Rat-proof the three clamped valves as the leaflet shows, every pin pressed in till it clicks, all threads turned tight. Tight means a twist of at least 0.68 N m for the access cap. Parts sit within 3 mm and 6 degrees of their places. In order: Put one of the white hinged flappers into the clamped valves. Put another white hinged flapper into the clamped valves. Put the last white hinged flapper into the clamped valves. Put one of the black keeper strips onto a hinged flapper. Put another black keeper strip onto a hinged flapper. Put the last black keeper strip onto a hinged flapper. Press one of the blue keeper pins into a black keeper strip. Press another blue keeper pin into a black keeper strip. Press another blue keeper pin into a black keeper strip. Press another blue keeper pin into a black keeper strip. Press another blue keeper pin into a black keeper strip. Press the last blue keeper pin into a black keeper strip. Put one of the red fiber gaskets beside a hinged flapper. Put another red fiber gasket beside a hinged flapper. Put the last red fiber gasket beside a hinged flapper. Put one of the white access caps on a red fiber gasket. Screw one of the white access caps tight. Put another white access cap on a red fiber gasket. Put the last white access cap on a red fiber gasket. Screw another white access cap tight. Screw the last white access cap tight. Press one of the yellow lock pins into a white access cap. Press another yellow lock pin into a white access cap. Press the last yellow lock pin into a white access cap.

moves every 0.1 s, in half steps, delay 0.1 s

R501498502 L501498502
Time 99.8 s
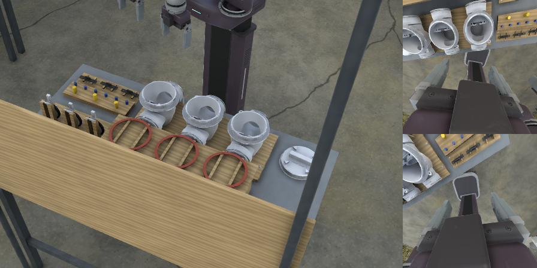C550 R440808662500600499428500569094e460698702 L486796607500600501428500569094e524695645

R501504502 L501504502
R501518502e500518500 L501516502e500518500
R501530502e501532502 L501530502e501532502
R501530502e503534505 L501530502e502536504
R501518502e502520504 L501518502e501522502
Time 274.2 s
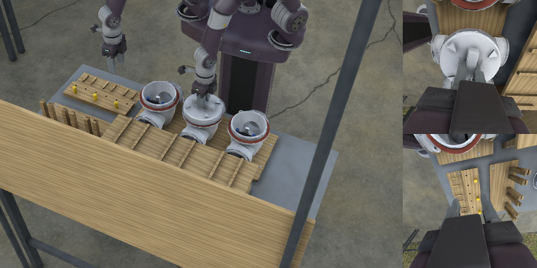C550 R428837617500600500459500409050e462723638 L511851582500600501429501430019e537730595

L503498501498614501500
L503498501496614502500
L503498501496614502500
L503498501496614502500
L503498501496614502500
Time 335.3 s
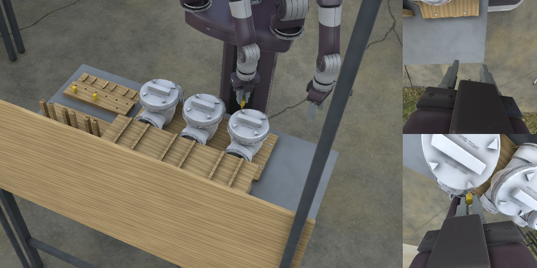C550 R548846583500600500404500472015e529735622 L609835559500600500561500579051e600719596

R499522503
R499524503
R499522503
R499518503
R499518503
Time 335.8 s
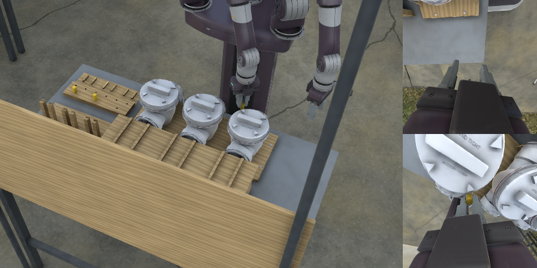C550 R548852583500600500404500472015e530739620 L609835559500600500561500579051e600719596

R499520503
R499520503
R499518503
R499512503
hold
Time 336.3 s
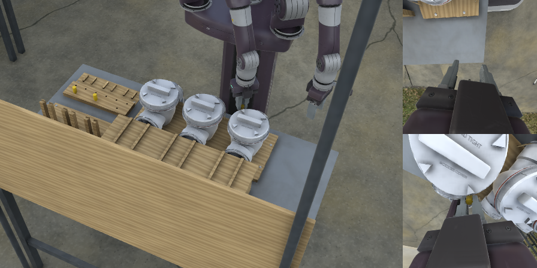C550 R548854583499600500404499472015e530741620 L609835559500600500561500579051e600719596

hold
R499504503
R499498503
R499496503
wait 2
R499498503500500500510
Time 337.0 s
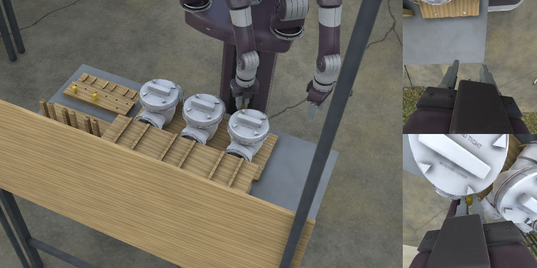C550 R548854583500600500404500472015e530741620 L609835559500600500561500579051e600719596

R499498503500500500509
hold
L499498503
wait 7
R497498504
hold
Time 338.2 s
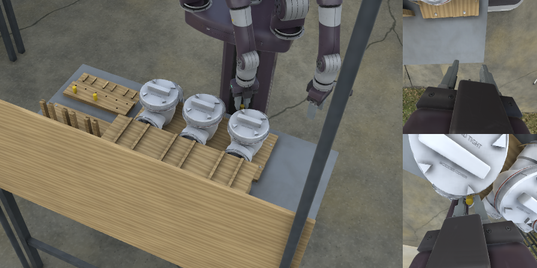C550 R548854583500600500404500472024e530741620 L609835559500600500561500579051e600719596

hold
hold
R499478503
R495456503
R477436508
R452432517500500500506
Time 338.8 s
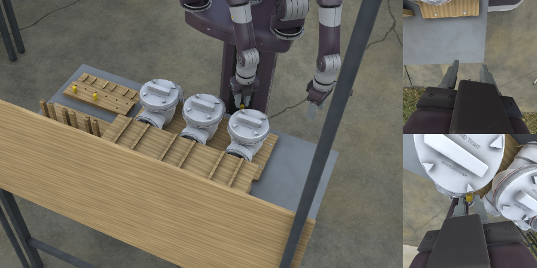C550 R547848583500600500404500472024e528735623 L609835559499600500561500579051e600719596

R424450524
R402474529502500499500
R390492533
R390496533
R390498533
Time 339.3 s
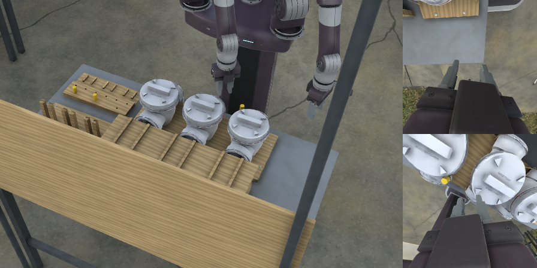C550 R525840589501600500404501472030e513725628 L609835559499600500561500579051e600719596

R390498533
R389500534
R389500534
R389500534
R391500535
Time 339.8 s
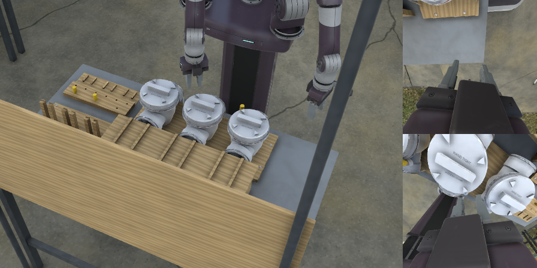C550 R499840596501600500404501472030e500722631 L609835559499600500561500579051e600719596

R390500533
R390502533
R389504531
R389504531
R390508533501500502500
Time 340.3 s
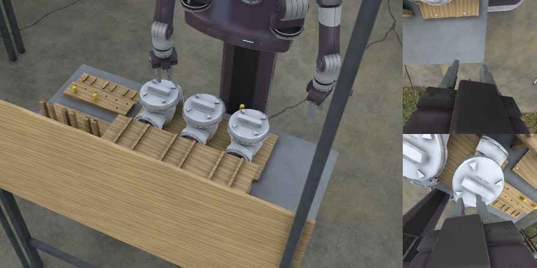C550 R468840605501600500404501472030e481723636 L609835559499600500561500579051e600719596

R390514533
R392520532
R392526532499500503500
R394532531
R396536530
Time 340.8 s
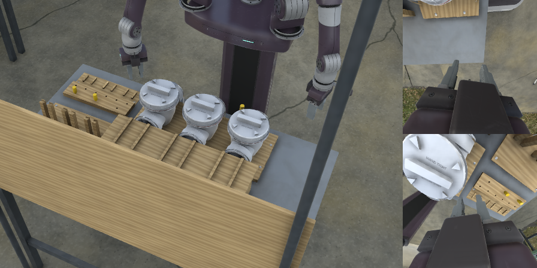C550 R440845613501600500404501472030e463730639 L609835559499600500561500579051e600719596

R398540531
R400544530
R402550529
R405554527
R414560527
